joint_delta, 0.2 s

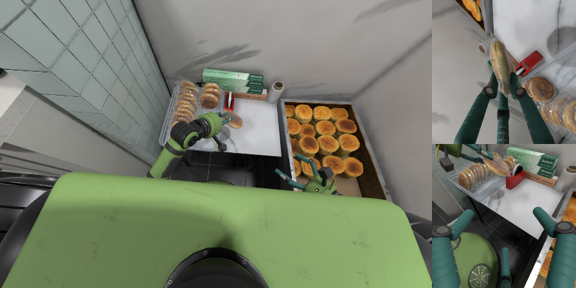R joints -66 28 25 135 -74 35 -113, 262 -229 185, 70 59 -41, 72 -54 45, 100. L joints -4 11 -29 126 15 -60 86, 444 -10 190, 65 -54 -53, -43 31 -85, 20. Torso joints 550. Camera 108 5 695, 40 4 -92, 9 -100 0

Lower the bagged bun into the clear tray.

R500500500500501500499500 L496431516491380451551498
